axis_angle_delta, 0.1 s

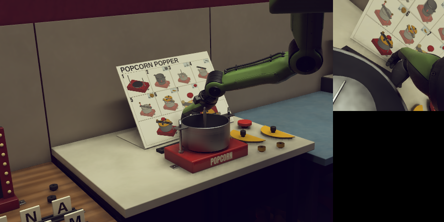R 420 -394 24, 0 0 -100, 82 -57 0, 48, tips 15 15 124, 24 78 125, 7 78 125, -10 40 66. Base. Camera 43 966 528, 31 -91 -28, -95 -31 -5

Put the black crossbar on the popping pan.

position: 0.0 0.0 -0.8; rotation: 0.01 -0.02 1.00 0.5; ring: 0.0 0.0 0.0
base: 0.0 0.0 0.0
